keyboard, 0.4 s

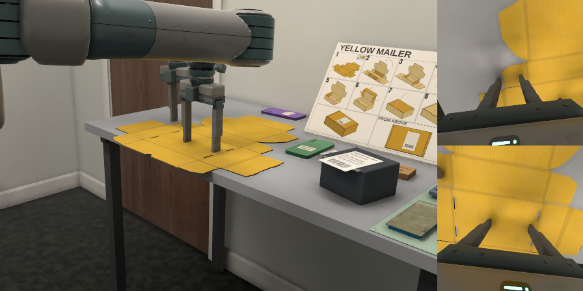R -39 388 1206, 0 100 0, 71 0 -70, 103. L -114 382 1427, 3 100 -4, 71 -5 -70, 50. Base. Camera 403, 1 31 95, 100 -2 0

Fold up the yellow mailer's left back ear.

L> d6 f2 s6
